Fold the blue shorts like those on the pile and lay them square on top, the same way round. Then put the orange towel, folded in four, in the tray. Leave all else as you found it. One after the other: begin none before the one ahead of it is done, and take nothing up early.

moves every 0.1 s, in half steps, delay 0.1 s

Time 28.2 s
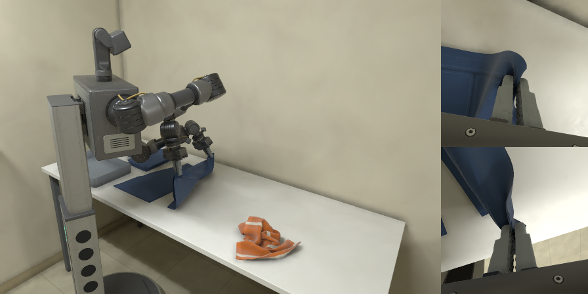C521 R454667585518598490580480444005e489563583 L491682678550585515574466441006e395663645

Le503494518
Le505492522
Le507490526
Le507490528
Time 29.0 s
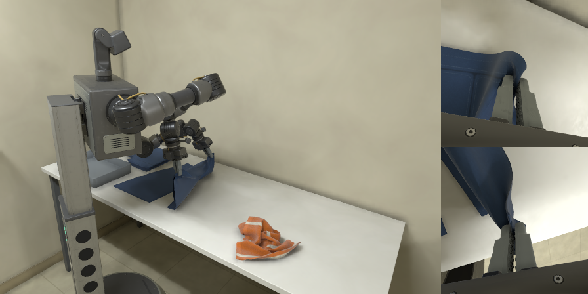C521 R454667585518598490580480444005e489563583 L491682679551585515574466441006e397660656

Le506476554
Le504470560
Le501466566
Le499462570
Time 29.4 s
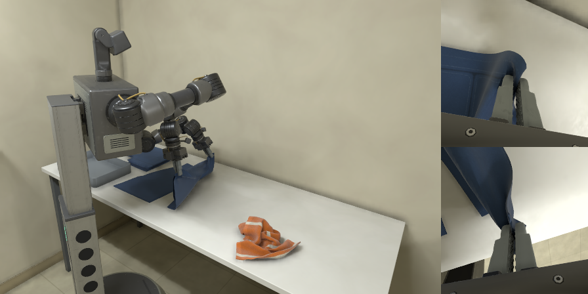C521 R454667585518598490580480444005e489563583 L491682678551585515574466441006e398655666

Le499458570
R498500500 L498500502500502500500e497460564
R492502504500498502500 L492502506502504500500e492470548
R486506509500496502500 L486504509502508500500e483486533
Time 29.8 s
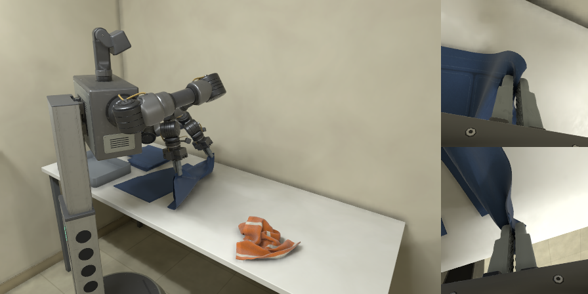C521 R454667585518598490580480444005e489563583 L491682679551585515573466441006e398647680

R477508513500492502500 L481504513502510498500e473496525
R471510517500490502500 L477504517504514498500
R467512521500490504500 L473506517506516496500
R467514523500490504500 L469506519506518496500
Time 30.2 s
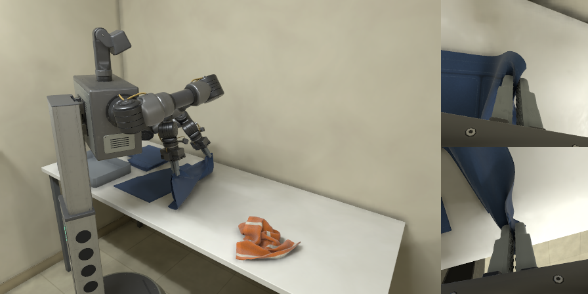C521 R450669588517598491583481448005e487565587 L487683681552584513569467435006e393646686

R465514523500490504500 L469506519506518496500
R465514521500490504500 L471506521506518498500
R465514521500488504500 L471506521508518498500
R467514521500488504500 L471506519506518496500
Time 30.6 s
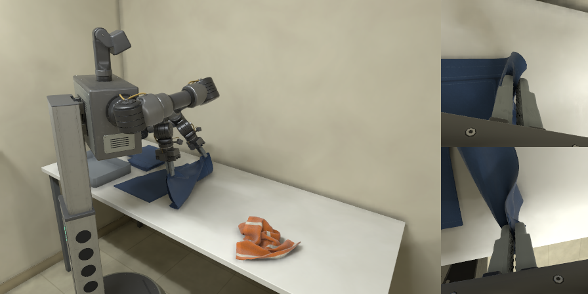C521 R442672593515599492588483455005e481570593 L481685686556583509558469425006e382646692

R469512521500490504500 L473506517506518496500
R471510517500492504500 L477502515506514498500
R479508513500494502500 L484502511504510498500
R488506508500496502500 L490502508502508498500
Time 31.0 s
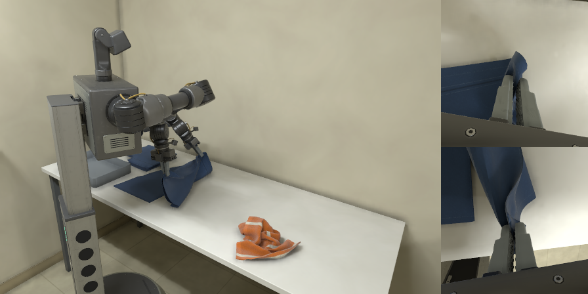C521 R437674597513599493591485461005e478573595 L476686689558581506549471418006e376646695

R494502504
hold
L500500500
hold
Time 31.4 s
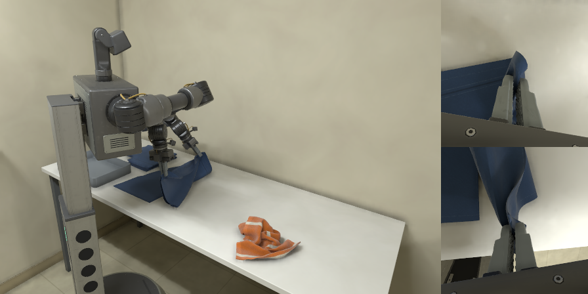C521 R435675598512599493592486462005e477574596 L474686690559581505546471416006e373646696

hold
R500500498 L502500498 B500500501
R502500498 L504500498 B499500502
R504500498 L506500498 B499500504
R504500498 L508498498 B498500507
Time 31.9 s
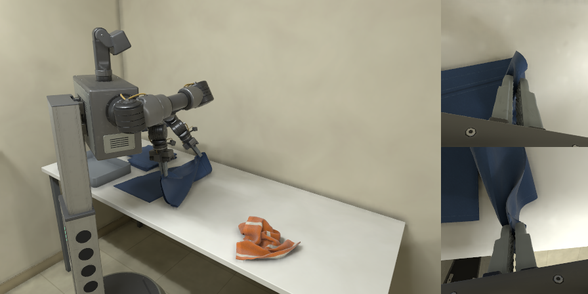C521 R435675598512599493592486463005e477574596 L474686690559581505546471416006e373646696

R504500498500502500500 L510498496500502500500 B498500509
R506500498 L514498497 B498500511
R508498496500504500500 L518500493500504500500 B497500513
R510498494500504500500 L524500489 B496500514
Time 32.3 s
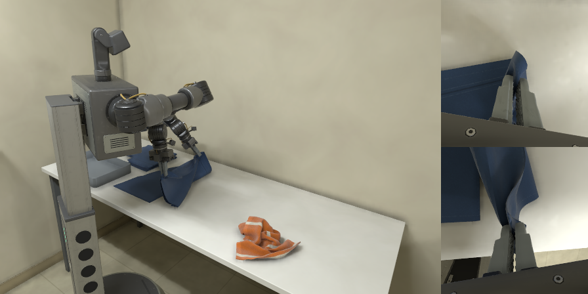C521 R435675599512599494592486464005e477574598 L473686691559581506548471417006e372646695

R512500492500504500500 L527500487502506500500 B496500516
R512500490500506500500 L531498485502506500500 B496500517
R516500491500506500500 L535498483500506500500 B495500519
R516500491500506500500 L539500484500506500500 B495500520
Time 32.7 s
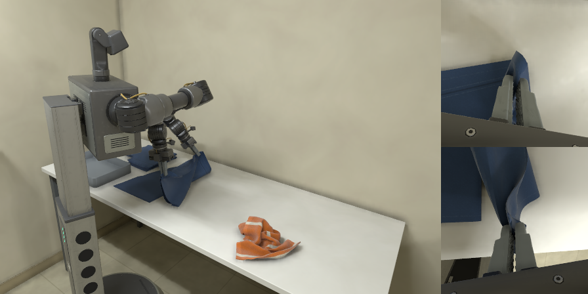C521 R434675600512599494593486465005e476573600 L471686692558581507549472417006e369645692

R516498491500508500500 L541498482500508500500 B495500522
R518498489498508500500 L543498480500508500500 B494500523
R521500487498508500500 L547498478500508498500 B494500523
R521500485500508500500 L549500476500508498500 B494500524
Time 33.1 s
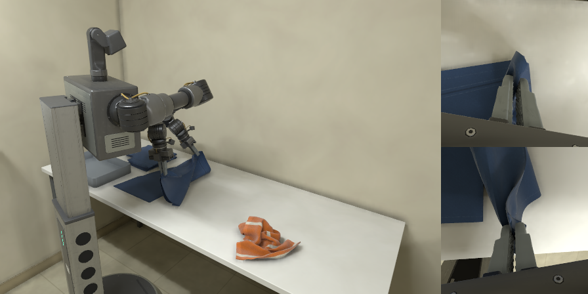C521 R434675601512599494593486466005e476573603 L470686694558581507550472418006e368644689

R521500485500510500500 L551500474502510500500 B494500525
R523500487500510500500 L553498474502510500500 B494500525
R521500487500510500500e519492487 L551498474500510500500 B494500525
R521498485500510500500 L555498474500510500500 B494500525
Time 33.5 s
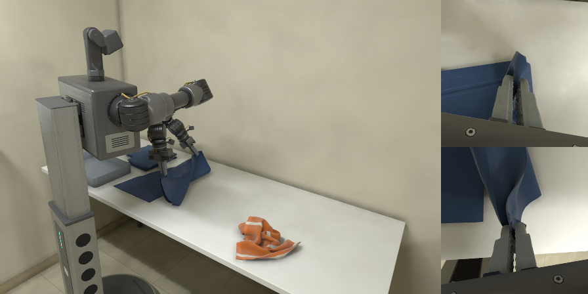C521 R434675601512599494593486466005e475573606 L469686694558581508550472418006e367642684

R523498485500510500500 L555500472500510500500 B493500525
R523500485500510500500 L553498472500510498500 B494500524
R523500483498510500500 L553498472500510498500 B494500524
R521500483498508500500 L553498472502510500500 B494500524
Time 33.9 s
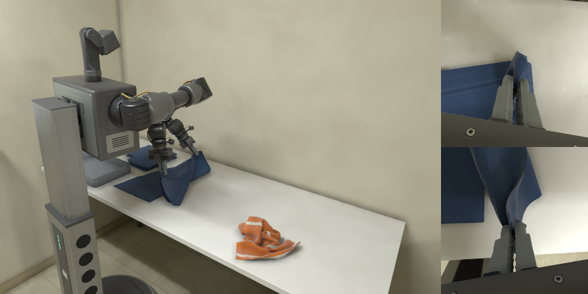C521 R434675602513599494593486466005e475572609 L469686694559581507550471418006e366638679

R521500485500508500500 L551500474502510500500 B494500523
R519500485500510500500 L551498474500508500500 B495500521
R519498485500510500500 L549500474500508500500 B495500520
R519500485500508500500 L549498476500508500500e545472488 B495500519
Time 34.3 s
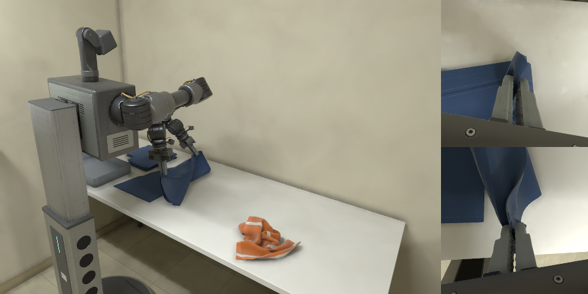C521 R434675601512599494593486466005e475572611 L469686694558581507550472418006e367635676

R519500485500508500500 L545500476500508500500 B495500518
R517500487500508500500 L541498478500508500500 B496500516
R514498489500508500500 L537500477500508500500 B497500514
R514498489498506500500 L535498481502508498500 B497500512
